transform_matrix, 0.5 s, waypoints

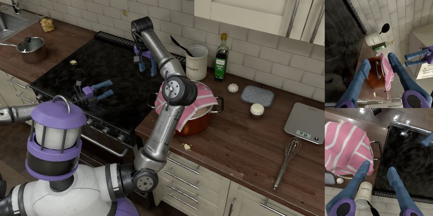R 487 -370 291, 0 0 -100, 73 68 0, 45. L 542 -182 187, 40 -91 -9, -5 -11 99, 46. Camera -495 -273 1056, 69 -10 -72, -22 -97 -7
right matrix: -0.684 0.729 0.001 0.487 0.729 0.684 0.001 -0.370 0.000 0.002 -1.000 0.291; gripper: 0.045
left matrix: 0.916 -0.046 0.399 0.542 0.392 -0.114 -0.913 -0.182 0.087 0.992 -0.086 0.187; gripper: 0.046

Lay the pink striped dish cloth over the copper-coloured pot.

done
